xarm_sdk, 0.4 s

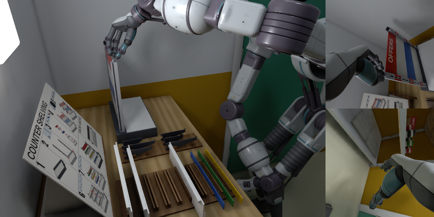R 234 -2 363, -10 -67 -73, 98 -18 3, 119, tips 21 -14 152, 30 130 154, 6 130 154. L 875 43 1265, 44 14 -89, -58 80 -16, 16, tips 22 -40 153, 34 -75 154, 9 -76 155. Base. Camera 837 1021 1534, -13 -87 -48, -99 16 -3
right.set_servo_cartesian([234.1, -1.7, 363.5, 177.9, 42.8, 78.4])
right.set_gripper_position(850)
right.move_thumb(21.3, -13.6, 151.9)
right.move_index(29.9, 129.7, 153.6)
right.move_middle(5.8, 130.3, 154.5)
left.set_servo_cartesian([874.6, 42.7, 1265.4, -169.9, 25.9, -139.7])
left.set_gripper_position(112)
left.move_thumb(21.5, -39.6, 153.3)
left.move_index(34.2, -74.9, 154.1)
left.move_middle(9.3, -76.5, 155.3)
base.move(0.0, 0.0, 0.0)

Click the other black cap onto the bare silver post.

right.set_servo_cartesian([234.1, -1.8, 363.6, 177.8, 42.8, 78.4])
right.move_thumb(21.2, -13.5, 151.9)
right.move_index(30.0, 129.5, 153.6)
right.move_middle(5.7, 130.2, 154.5)
left.set_servo_cartesian([876.8, 43.8, 1267.3, -172.4, 19.4, -140.7])
left.set_gripper_position(5)
left.move_thumb(22.4, -51.7, 150.3)
left.move_index(33.3, -70.5, 152.7)
left.move_middle(9.0, -69.6, 152.9)
base.move(-0.1, 0.0, 0.0)
